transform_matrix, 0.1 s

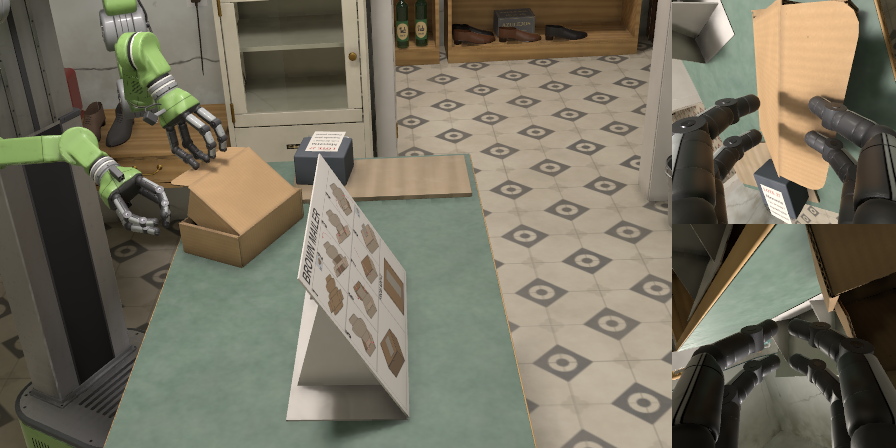R 458 -174 101, 89 -12 -44, 27 92 29, 8, tips 19 -12 147, 18 12 146, -18 12 147, -18 -12 146. L 469 -11 180, 57 0 -82, -82 -1 -57, 42, tips 18 29 146, 18 -29 146, -18 -29 146, -18 29 146. Base. Camera 1628 -1308 949, -48 73 -49, 85 52 -6
right matrix: -0.368 0.271 0.889 0.458 0.377 0.918 -0.124 -0.174 -0.850 0.289 -0.440 0.101; gripper: 0.008; thumb: 0.019 -0.012 0.147; index: 0.018 0.012 0.146; middle: -0.018 0.012 0.147; ring: -0.018 -0.012 0.146
left matrix: 0.009 -0.820 0.572 0.469 -1.000 -0.007 0.005 -0.011 0.000 -0.572 -0.820 0.180; gripper: 0.042; thumb: 0.018 0.029 0.146; index: 0.018 -0.029 0.146; middle: -0.018 -0.029 0.146; ring: -0.018 0.029 0.146
base: 0.000 0.000 0.000

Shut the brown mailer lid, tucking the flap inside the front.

right matrix: -0.527 0.336 0.781 0.471 0.475 0.878 -0.057 -0.179 -0.705 0.341 -0.622 0.094; gripper: 0.009; index: 0.018 0.012 0.147; middle: -0.018 0.013 0.147; ring: -0.018 -0.012 0.147
left matrix: 0.009 -0.820 0.572 0.469 -1.000 -0.007 0.005 -0.011 0.000 -0.572 -0.821 0.180; gripper: 0.043
